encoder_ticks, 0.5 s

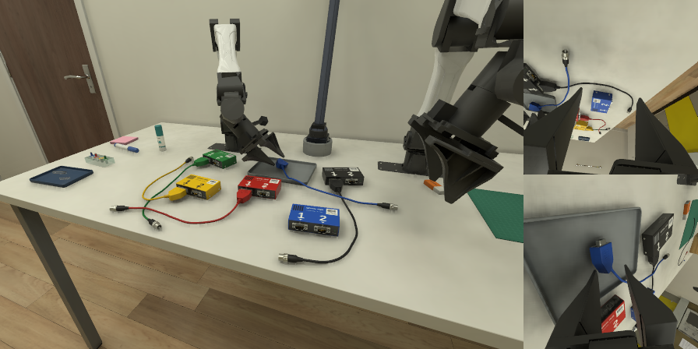R joints 29 -14 147 21 53 30, 200 -85 843, 1 70 -72, -14 71 69, 37. L joints -2 14 89 75 66 -84, 401 280 921, 5 -41 -91, 99 12 0, 75. Camera 868 135 1138, -83 -34 -44, -36 93 -2
2377,1890,3723,2287,2650,2391,37,2028,2204,3056,2906,2796,1090,75

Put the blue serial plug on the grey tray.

2299,1813,3614,2523,2620,2308,72,2028,2204,3055,2906,2796,1090,75
